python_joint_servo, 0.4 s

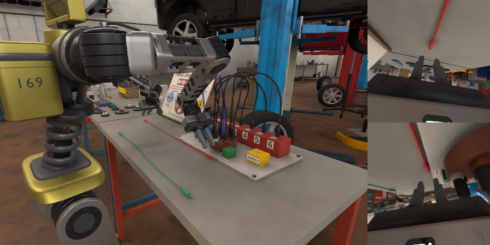R joints 92 4 -127 79 93 -99 -9, 423 -155 55, -11 -70 -71, 99 -15 0, 24. L joints 89 42 -122 80 56 -85 -48, 513 423 56, 11 70 -70, -99 15 0, 24. Torso joints 473. Base. Camera -126 -638 355, 64 72 -28, 75 -67 -1
right.servo_j([1.606, 0.070, -2.210, 1.374, 1.624, -1.733, -0.150])
right.gripper.move(0.024)
left.servo_j([1.560, 0.732, -2.130, 1.405, 0.985, -1.486, -0.845])
left.gripper.move(0.024)
torso.move(0.473)
base.move(0.000, 0.000, 0.000)

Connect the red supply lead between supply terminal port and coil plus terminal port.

right.servo_j([1.563, 0.061, -2.224, 1.339, 1.598, -1.710, -0.153])
right.gripper.move(0.021)
left.servo_j([1.517, 0.724, -2.127, 1.369, 0.975, -1.445, -0.837])
